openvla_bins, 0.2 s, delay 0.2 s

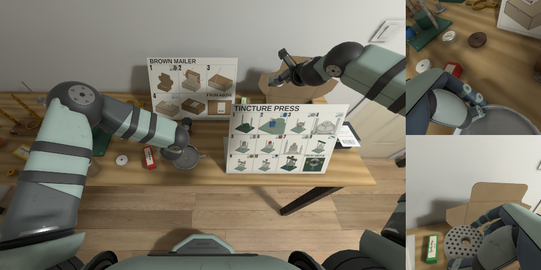R 269 -202 620, -43 13 89, 71 -57 42, 36, tips 13 5 104, 13 71 105, 5 38 53, -8 36 47. L -119 63 714, 34 25 90, 91 14 -38, 0, tips 10 -32 104, 20 -38 104, 6 -43 105, -8 -35 48. Base. Head 0 54. Camera 690, 0 -58 -81

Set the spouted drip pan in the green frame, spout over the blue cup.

128 128 128 128 128 128 66 128 128 128 128 128 128 128 128 128 128 128 128 126 106 108 124 141 152 0 128 128 128 128 128 128 128 128 128 128 128 128 128 128 128 128 128
